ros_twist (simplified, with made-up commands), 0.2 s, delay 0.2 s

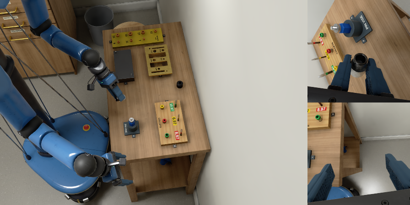R 500 -327 164, 47 27 -84, 42 -91 -6, 94. L 404 21 117, 54 -35 -77, -65 41 -64, 29. Base. Camera 693 -716 1398, -9 49 -87, 99 14 -2

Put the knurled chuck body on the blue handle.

right_twist: {linear: {x: 0.000, y: 0.000, z: 0.000}, angular: {x: 0.00, y: 0.00, z: 0.00}}
right_gripper: {position: 0.094}
left_twist: {linear: {x: 0.077, y: -0.105, z: 0.058}, angular: {x: -1.27, y: 0.52, z: 0.93}}
left_gripper: {position: 0.000}
cmd_vel: {linear: {x: 0.000, y: 0.000}, angular: {z: 0.00}}
